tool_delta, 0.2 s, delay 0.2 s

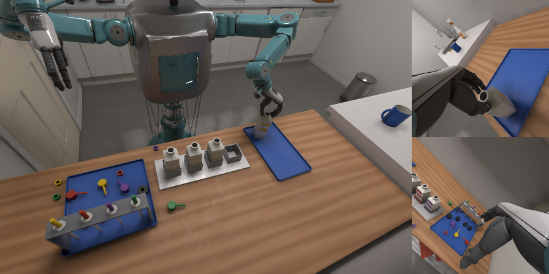R -354 316 480, 0 100 0, 43 0 -90, 96, tips 15 -12 123, 21 106 124, 4 106 125. L 336 563 666, 0 100 1, -100 0 -1, 31, tips 15 -24 124, 24 -70 125, 6 -70 125. Base. Camera 710, 7 75 66, 100 -10 0

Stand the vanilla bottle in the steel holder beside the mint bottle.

R500500500 L500500505500500500477t500494500i500506500m500506500 B500500500
